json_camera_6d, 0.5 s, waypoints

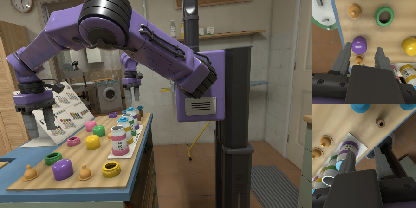R -123 -22 976, 8 97 23, 66 -22 72, 41. L -364 83 574, 8 97 23, 32 -25 91, 50. Base. Camera 344, -8 -97 -23
{"right": {"position": [-0.123, -0.022, 0.976], "rotation": [-0.749, -0.095, 0.656, 0.658, -0.224, 0.719], "gripper": 0.041}, "left": {"position": [-0.364, 0.083, 0.574], "rotation": [-0.944, 0.001, 0.331, 0.320, -0.248, 0.914], "gripper": 0.050}, "base": [0.000, 0.000, 0.000]}

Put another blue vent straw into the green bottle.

{"right": {"position": [-0.103, -0.021, 1.115], "rotation": [-0.587, -0.144, 0.797, 0.806, -0.199, 0.558], "gripper": 0.044}, "left": {"position": [-0.364, 0.083, 0.573], "rotation": [-0.944, 0.001, 0.331, 0.320, -0.247, 0.915], "gripper": 0.050}, "base": [0.000, 0.000, 0.000]}
